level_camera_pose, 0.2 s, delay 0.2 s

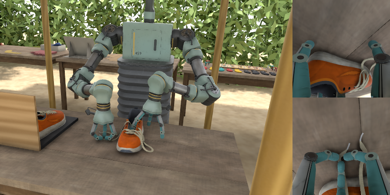R -172 542 986, 0 100 0, 83 0 55, 13, tips 0 -15 132, 13 7 133, -13 7 132. L 30 505 1030, -16 98 -7, 81 9 -58, 142, tips 0 82 146, 71 -41 146, -72 -41 146. Base. Camera 535, 1 32 95, 100 -5 0
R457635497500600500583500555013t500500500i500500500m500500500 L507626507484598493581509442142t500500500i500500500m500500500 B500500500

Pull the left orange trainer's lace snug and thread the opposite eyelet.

R457636497500600500583500555004t500504500i496498500m503499501 L508627507486599493582508443134m507505503
